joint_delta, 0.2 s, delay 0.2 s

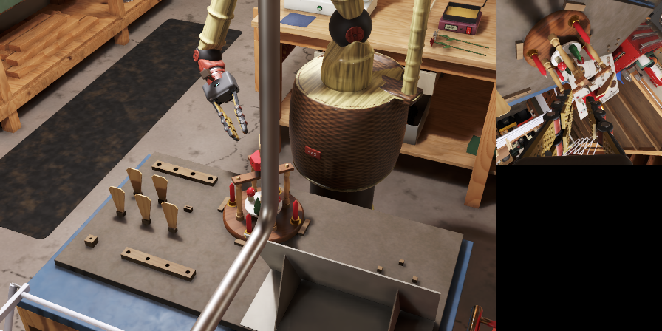R joints 44 13 43 106 69 74 52, 468 -76 229, 45 81 -38, -64 58 50, 22. Torso joints 290. Base. Camera 1538 907 1245, -59 -52 -62, -65 76 -3

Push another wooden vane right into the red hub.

R448523454422395454515500 B500500500
